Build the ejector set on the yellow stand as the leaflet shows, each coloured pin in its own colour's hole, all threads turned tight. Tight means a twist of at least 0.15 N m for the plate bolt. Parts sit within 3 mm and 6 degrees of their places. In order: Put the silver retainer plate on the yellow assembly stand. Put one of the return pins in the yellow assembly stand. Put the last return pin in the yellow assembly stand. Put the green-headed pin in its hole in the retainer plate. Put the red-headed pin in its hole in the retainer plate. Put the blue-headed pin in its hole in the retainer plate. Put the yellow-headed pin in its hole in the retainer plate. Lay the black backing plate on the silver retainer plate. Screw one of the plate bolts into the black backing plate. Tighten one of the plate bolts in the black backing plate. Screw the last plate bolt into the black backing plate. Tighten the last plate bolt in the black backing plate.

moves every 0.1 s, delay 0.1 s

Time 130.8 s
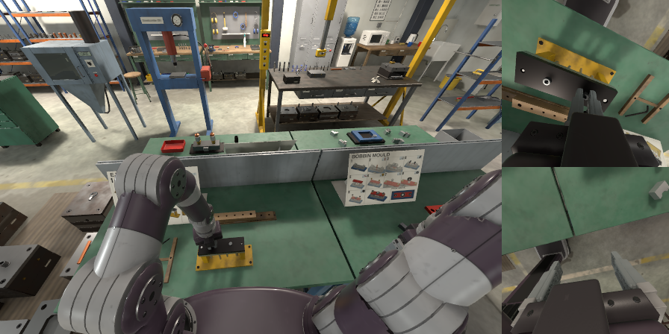C544 R623652305499600499600501502094e580547280 L461679325500600500402500479012e459556302

L499502499500503499500
hold
L499502499500500500500
hold
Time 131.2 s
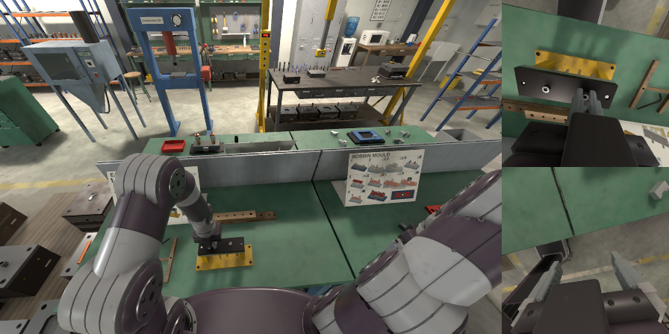C544 R623652306499600499600501502094e580547280 L461679325500600500400500491012e458556302

hold
L499502499500500500510
L499502499500500500508
hold
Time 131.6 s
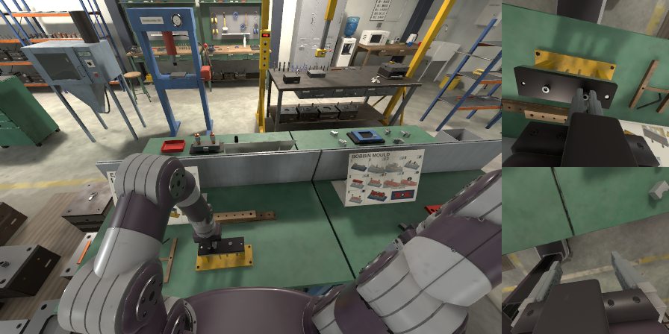C544 R623652305499600499600501502094e580547280 L461679325500600500400500491019e458556302

hold
L499499499500496500500
L500499499500476500500
L500499499500454499500
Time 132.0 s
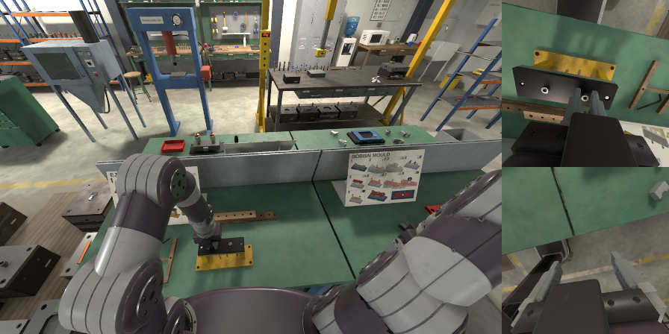C544 R623652305499600499600501502094e580547280 L461679325500600500401500489020e458556302

L499499499500442499500
L498499499500440500500
L499500499500440500500
L499500499500441499500
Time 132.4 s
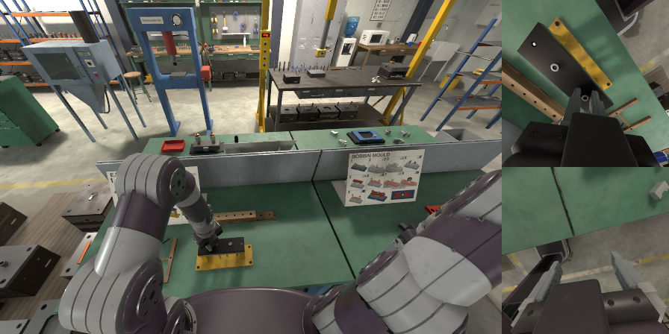C544 R623652305499600499600501502094e580547280 L461679324500600500435500424020e458556302

L499499499500441499500
L499499499500440500500
L500500499499440500500
L499500499500441499500
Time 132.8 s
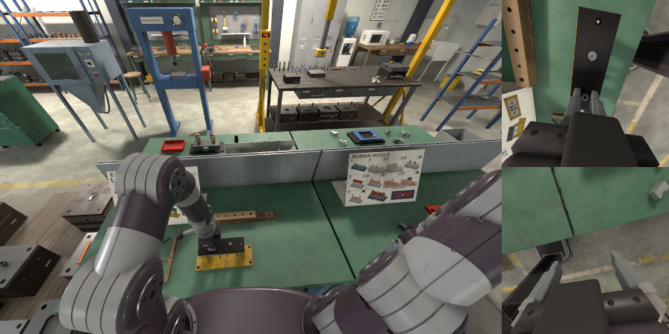C544 R623652305499600499600501502094e580547280 L461679324500600500517500401020e459556302

L499499500500441499500
L499499499500440499500
L499499499500440499500
L499500499500440499500
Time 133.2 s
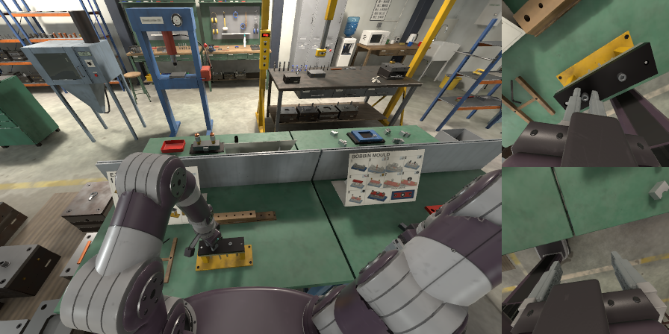C544 R623652305499600499600501502094e580547280 L461679324500600500591500459020e458556302

L499500499499441499500
L499500499499441499500
L499499500500441500500
L499499499500440500500
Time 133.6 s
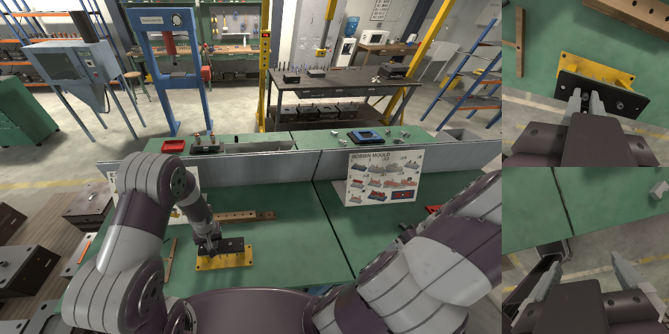C544 R623652305499600499600501502094e580547280 L461679324500600500594500533020e458556303

L500499499500440499500
L499499499500441499500
L499500499500440500500
L499500499500440500500
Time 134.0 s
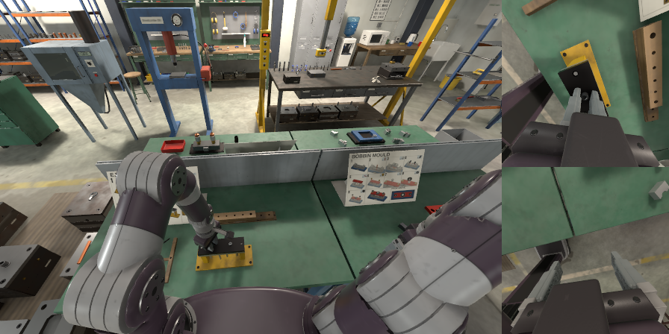C544 R623652305499600499600501502094e580547280 L461679325500600500536500593020e458555303

L500499500500440499500
L499499499500444499500
L499499499500464500500
hold
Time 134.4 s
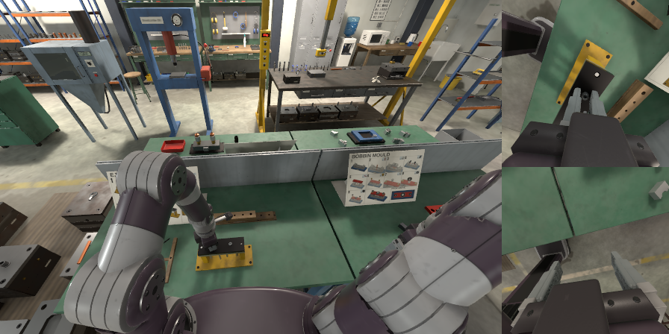C544 R623652305499600499600501502094e580547280 L461679325500600500453500588020e458555303

hold
hold
L499500499501500500480
hold
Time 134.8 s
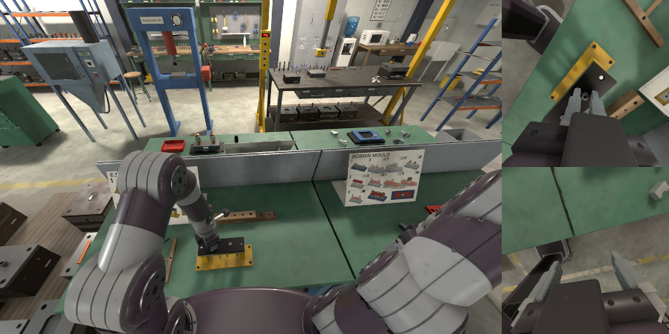C544 R623652305499600499600501502094e580547280 L461679325500600500443500582020e459555303

hold
hold
L499500499500513500500
L499500499500536500500
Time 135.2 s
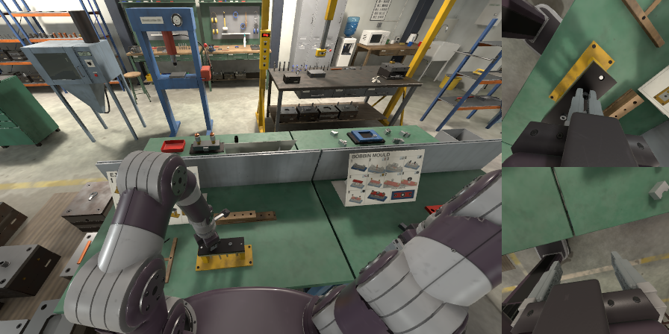C544 R623652305499600499600501502094e580547280 L461679325500600500444499583012e459555303

L499500499500553500500
L499500499500559500500
L499500499500560501500
L499500499500560501500
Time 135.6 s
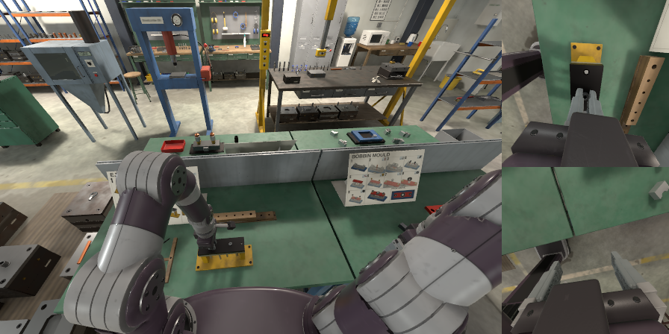C544 R623652305499600499600501502094e580547280 L461679324500600500516500599012e458555303

L499500499500559500500
L499500499500559500500
L499500500500560501500
L499500500500559501500
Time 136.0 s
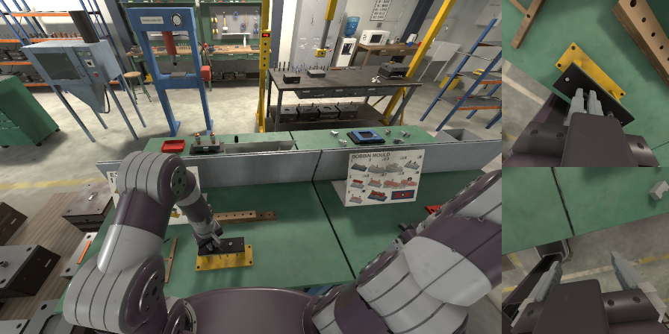C544 R623652305499600499600501502094e580547280 L461679324500600500586500552012e459555303

L499500500500559500500
L499500500500560500500
L499500500501560500500
L499500500501559500500
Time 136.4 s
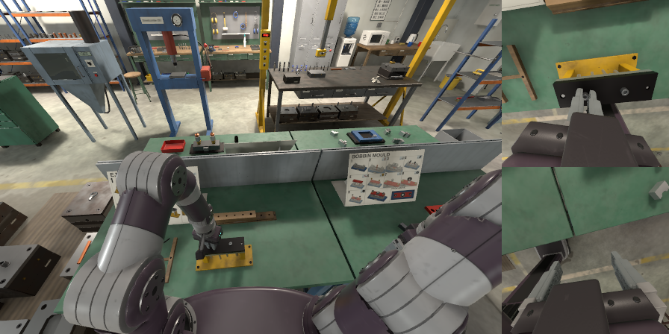C544 R623652305499600499600501502094e580547280 L461679324500600499595500468012e459556303

L499500500501559501500
L500500500501559501500
L500500500500559501500
L500500499500559500500
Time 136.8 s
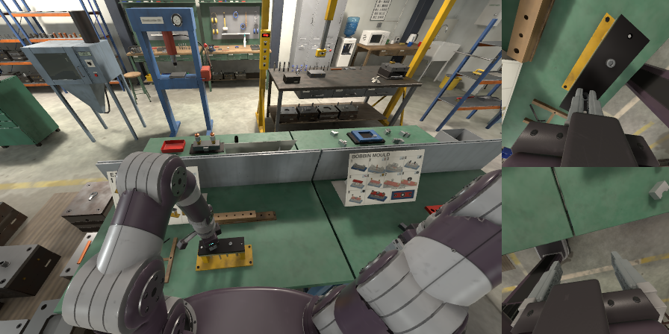C544 R623652305499600499600501502094e581547280 L461679325500600500538500407012e459556303

L500500499501560500500
L500500499501559500500
L500500499500560500500
L500500499500559500500
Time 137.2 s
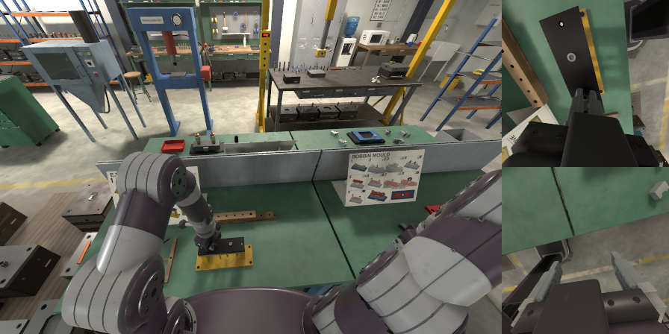C544 R623652305499600499600501502094e580547280 L461679325500600500453500411012e459556302

L500500499501560500500
L500500499501560500500
L500500499500546500500
L499500499500523500500
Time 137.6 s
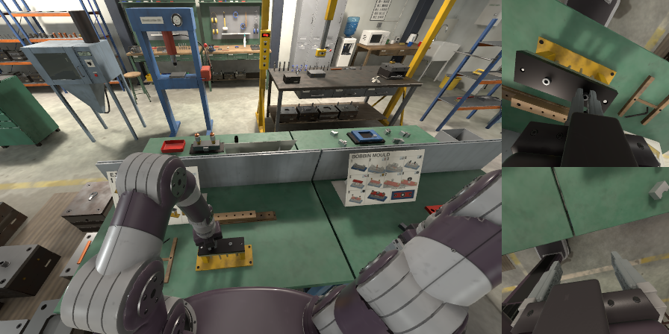C544 R623652305499600499600501502094e580547280 L461679325500600500403500477012e459556302

hold
L499500499500501500500
hold
hold
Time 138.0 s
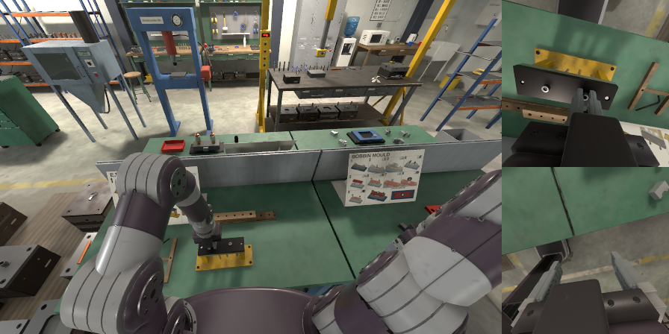C544 R623652305499600499600501502094e580547280 L461679325500600500401500489012e458556302

L499500499500500500510
L499500499500500500508
hold
hold
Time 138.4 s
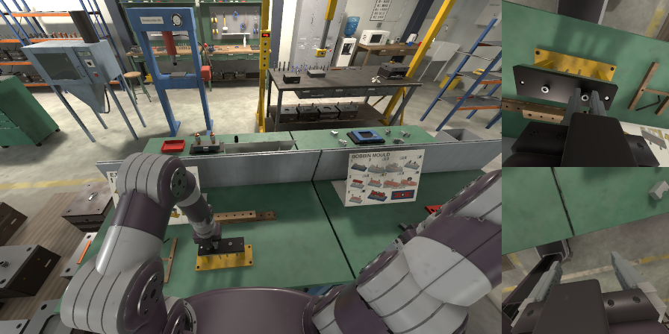C544 R623652305499600499600501502094e580547280 L461679325500600500401500489020e458556302

L499499499500487500500
L499499499500463500500
L500499499500446499500
L500499499500441499500
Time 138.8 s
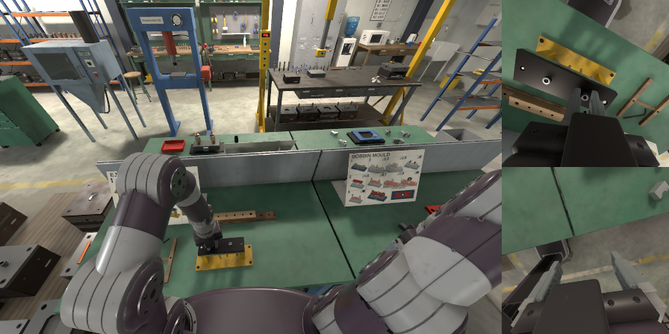C544 R623652305499600499600501502094e580547280 L461679324500600500410500456020e458556302

L499499499500441500500
L499500500500441500500
L499500500500441500500
L499499499500441499500
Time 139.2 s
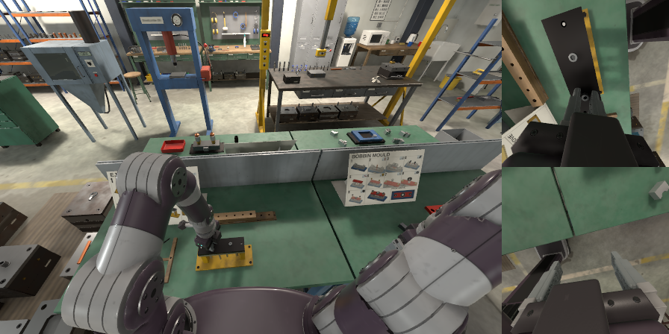C544 R623652305499600499600501502094e580547280 L461679325500600500476500403020e459556302

L499499499500440499500
L499500499500440499500
L499500499499440499500
L499499499499441499500
